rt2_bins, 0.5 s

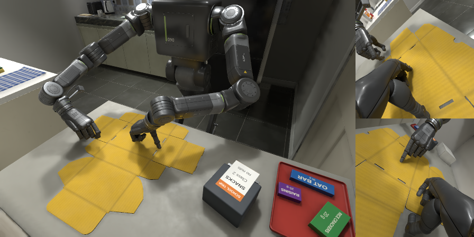R 557 -151 23, 1 12 -99, 1 99 12, 28, tips 16 17 106, 16 76 108, 6 44 74, -10 40 66, -21 39 60. L 465 54 12, 1 0 -100, -1 100 0, 74, tips 14 14 122, 14 -107 123, 6 -44 75, -10 -40 67, -21 -39 60. Base. Camera 860 433 537, -68 -39 -62, -48 88 -3

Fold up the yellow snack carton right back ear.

0 133 131 118 128 128 137 181 128 128 128 128 128 128 128 128 128 128 128 128 128 128 128 128 128 128 128 128 128 98 128 127 128 128 128 128 128 128 128 128 128 128 128 128 128 128 128 128
